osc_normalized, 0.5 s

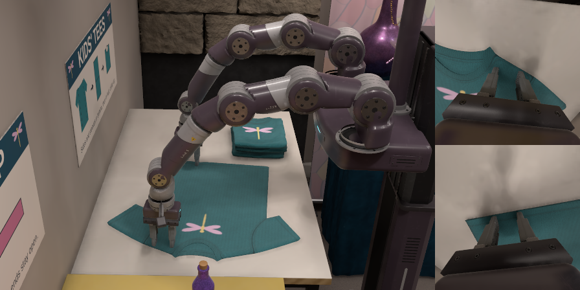R 540 -216 15, -1 1 -100, -100 5 1, 40. L 565 218 15, 0 0 -100, 100 -5 0, 39. Base. Camera 356 1358 967, 5 -87 -49, -100 -6 2

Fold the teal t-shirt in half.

[0.002, -0.004, -0.008, 0.000, 0.000, 0.000, 0.22, 0.001, -0.003, -0.006, 0.000, 0.000, 0.000, 0.27, 0.000, 0.000, 0.000]
